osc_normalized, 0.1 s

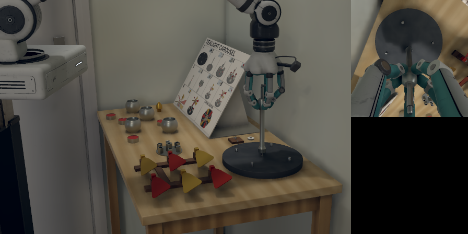R 677 177 960, 0 0 -100, -100 -5 0, 19, tips 0 -18 146, 17 -5 146, 11 14 146, -11 14 146, -17 -5 146. Base. Camera 655 -1158 1357, -16 94 -31, 99 16 -3

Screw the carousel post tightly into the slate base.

[0.000, 0.000, -0.012, 0.000, 0.000, 0.000, 0.94, 0.000, 0.000, 0.000, 0.000, 0.000, 0.000, 0.000, 0.000, 0.000, 0.000, 0.000, 0.000, 0.000, 0.000, 0.000, 0.000, 0.000, 0.000]
